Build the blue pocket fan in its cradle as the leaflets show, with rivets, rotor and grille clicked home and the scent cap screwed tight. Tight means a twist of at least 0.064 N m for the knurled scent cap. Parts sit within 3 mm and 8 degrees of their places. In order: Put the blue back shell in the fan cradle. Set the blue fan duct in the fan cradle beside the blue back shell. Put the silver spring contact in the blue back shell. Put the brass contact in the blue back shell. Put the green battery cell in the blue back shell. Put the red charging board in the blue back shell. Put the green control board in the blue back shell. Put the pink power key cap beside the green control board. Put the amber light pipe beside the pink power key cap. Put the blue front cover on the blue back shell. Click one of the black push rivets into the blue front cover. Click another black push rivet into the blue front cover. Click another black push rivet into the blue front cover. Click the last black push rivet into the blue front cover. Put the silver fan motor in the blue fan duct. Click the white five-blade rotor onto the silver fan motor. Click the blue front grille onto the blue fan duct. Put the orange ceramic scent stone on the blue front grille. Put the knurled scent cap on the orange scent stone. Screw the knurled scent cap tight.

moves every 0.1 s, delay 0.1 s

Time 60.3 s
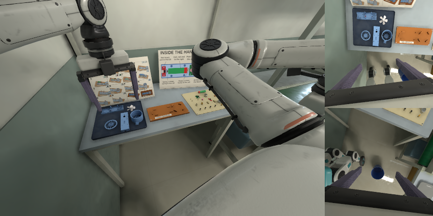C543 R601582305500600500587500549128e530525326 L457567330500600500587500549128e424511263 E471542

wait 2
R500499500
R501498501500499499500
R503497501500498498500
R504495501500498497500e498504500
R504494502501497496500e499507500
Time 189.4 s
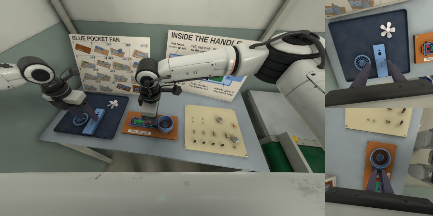C556 R490611309500600500486500401014e564531304 L411615314500600500599500485062e367530256 E500555

R539482482
R550493478500500500500
R556504475
R557513474
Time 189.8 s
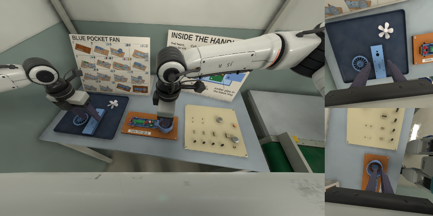C555 R506603302499600501486500401014e581526301 L413615314500600500599500485062e368530257 E500555

R554518475e551505475
R545519479
R534517484
R522514489
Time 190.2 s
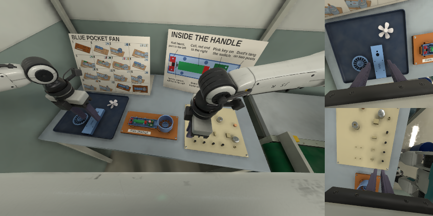C555 R529609292499600501486500401014e603528290 L413615314500600500599500485062e367530257 E500555

R512511494
R505505498
hold
hold
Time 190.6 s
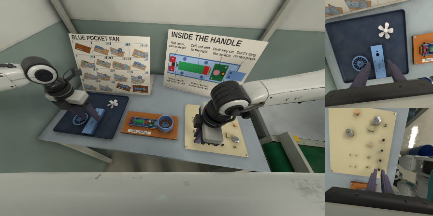C555 R535614289500600500486500401014e609530286 L413615314500600500599500485062e367530257 E500555

hold
hold
hold
L500499500
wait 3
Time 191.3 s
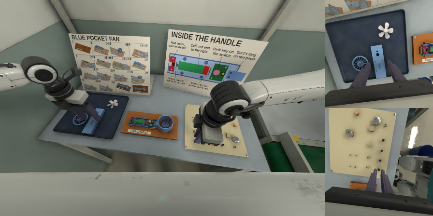C555 R535614289500600500486500401014e609530286 L413614314500600500599500485062e367530257 E500555

L500503499
L500507499
L500511500e502499504
L500513501
R500501500 L501510500
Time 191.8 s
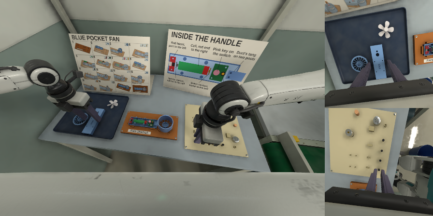C555 R535614289500600500486500401014e609531286 L413618314500600500599500485062e368530257 E500555

L501507500
L500503500
hold
hold
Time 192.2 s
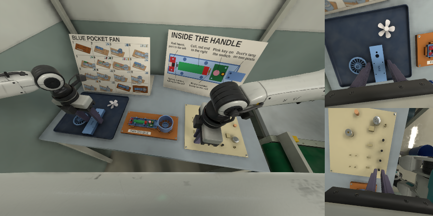C555 R535614288500600500486500401014e609531286 L413621314500600500599500485062e368531258 E500555

L500500500
L500500500500500500477
hold
hold
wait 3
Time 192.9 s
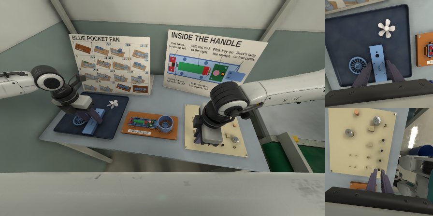C555 R535614288500600500486500401014e609531286 L413621314500600500599500485045e368531258 E500555

hold
L500496500
L501491500500500500493
L505486500500503500504
L510483500500507500500
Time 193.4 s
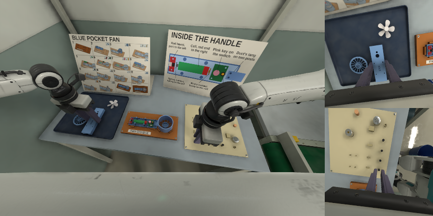C555 R535614289500600500486500401014e609531286 L413619314500600500599500485044e368531258 E500555

L518483499500513500500
L527484499500520500500
L537485498500527500500
L544487498500531500500e518488528
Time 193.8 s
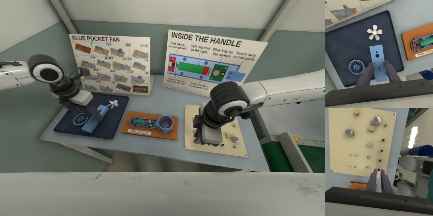C555 R535614289500600500486500401014e609531286 L421612314500600500594500466044e370529261 E500555

L549490498500535500500e523489533
L552491498499537500500e526494535
L553494497499538499500e529494534
L553496497500538499500e533495533
